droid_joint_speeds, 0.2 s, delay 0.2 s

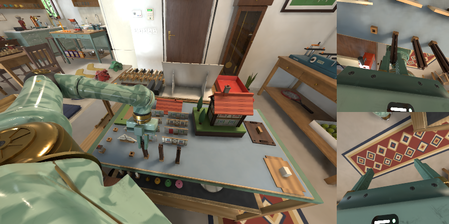R joints 50 133 -51 131 -91 84 -128, 230 -489 244, 1 -1 -100, 95 33 0, 110. L joints 96 81 -102 135 131 -100 -68, 270 298 121, -30 -17 -94, 50 -86 0, 15. Torso joints 320. Base. Head 39 42. Camera 137 53 543, 58 47 -67, 63 -77 0

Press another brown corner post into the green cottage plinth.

[0.00, 0.00, 0.00, 0.00, 0.00, 0.00, 0.00, 0.00, 0.09, 0.02, 0.07, 0.03, 0.17, -0.14, 0.09, 1.00, 0.000, 0.000, 0.000, 0.00, 0.00, 0.00]
